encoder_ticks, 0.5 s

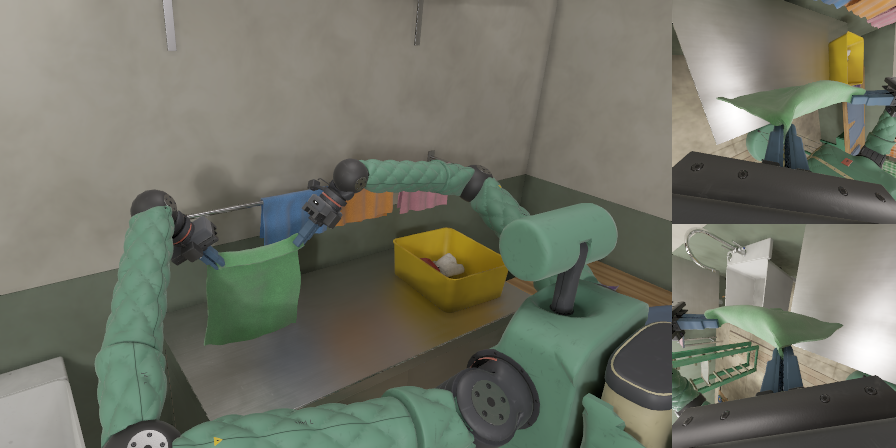R joints 109 22 -79 108 99 -63 79, 656 210 400, 19 61 -77, 29 -78 -55, 3. L joints 126 74 -101 102 136 -86 7, 683 424 399, 5 -63 -77, -48 -69 54, 4. Torso joints 640. Base. Camera -270 881 948, 70 -59 -40, -64 -77 3
3284,2297,1152,3282,3170,1334,2944,3,3477,2891,899,3214,3596,1074,2125,4,640,0,0,2048

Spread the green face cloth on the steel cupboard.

3283,2298,1152,3283,3170,1335,2945,0,3477,2891,899,3214,3597,1074,2127,0,640,0,0,2048
